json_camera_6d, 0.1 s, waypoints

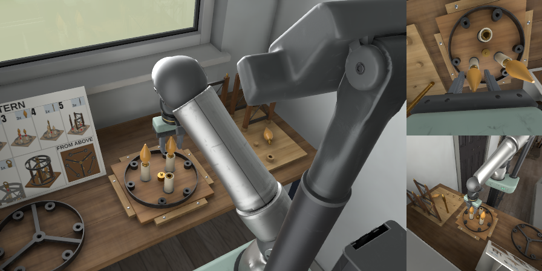R -105 37 1195, -9 74 67, -91 21 -36, 46. Camera 1719, 10 -74 -67
{"arm": {"position": [-0.105, 0.037, 1.195], "rotation": [0.404, 0.643, -0.650, -0.910, 0.209, -0.359], "gripper": 0.046}}

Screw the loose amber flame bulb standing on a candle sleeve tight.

{"arm": {"position": [-0.104, 0.037, 1.195], "rotation": [0.408, 0.644, -0.647, -0.908, 0.212, -0.362], "gripper": 0.053}}
